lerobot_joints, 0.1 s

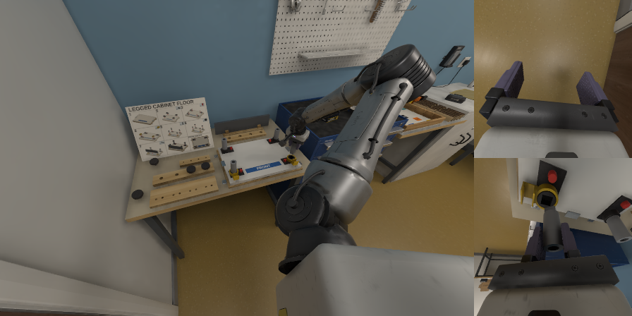R joints 47 139 -106 103 -81 40 -90, -76 -744 974, -16 -21 -97, 79 -61 0, 29. L joints 24 -11 138 48 6 9 140, 75 360 392, -31 43 -84, 93 31 -19, 94. Torso joints 337. Base. Head -85 44. Camera 167 -82 1491, 6 -72 -69, -100 -9 0
{"right_j1.pos": 46.9, "right_j2.pos": 139.3, "right_j3.pos": -106.4, "right_j4.pos": 103.3, "right_j5.pos": -80.8, "right_j6.pos": 40.0, "right_j7.pos": -90.4, "right_grip.pos": 31, "left_j1.pos": 24.2, "left_j2.pos": -10.8, "left_j3.pos": 138.0, "left_j4.pos": 48.0, "left_j5.pos": 5.7, "left_j6.pos": 8.7, "left_j7.pos": 139.6, "left_grip.pos": 100, "t1.pos": 337.5, "forward.pos": 0.0, "left.pos": 0.0, "turn_left.pos": 0.0, "pan.pos": -84.9, "tilt.pos": 44.0}

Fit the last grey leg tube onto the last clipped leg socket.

{"right_j1.pos": 43.9, "right_j2.pos": 137.7, "right_j3.pos": -106.0, "right_j4.pos": 103.0, "right_j5.pos": -77.9, "right_j6.pos": 41.7, "right_j7.pos": -75.7, "right_grip.pos": 0, "left_j1.pos": 24.4, "left_j2.pos": -11.0, "left_j3.pos": 138.1, "left_j4.pos": 48.6, "left_j5.pos": 5.7, "left_j6.pos": 8.4, "left_j7.pos": 139.6, "left_grip.pos": 100, "t1.pos": 336.2, "forward.pos": 0.0, "left.pos": 0.0, "turn_left.pos": 0.0, "pan.pos": -84.8, "tilt.pos": 44.1}
